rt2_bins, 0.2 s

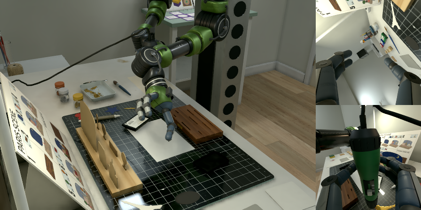R 318 187 202, 57 82 0, 82 -57 0, 42, tips 0 -31 145, 12 29 146, -12 27 145. L 474 548 174, 50 85 -15, -61 22 -76, 75, tips 0 47 146, 12 -46 147, -12 -45 147. Base. Camera 817 1213 634, -40 -78 -47, -89 46 0

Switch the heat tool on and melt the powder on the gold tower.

0 127 124 128 128 128 128 200 128 128 128 128 128 128 128 128 128 128 128 128 128 128 128 102 128 128 128 128 128 128 128 128 128 128 128 128
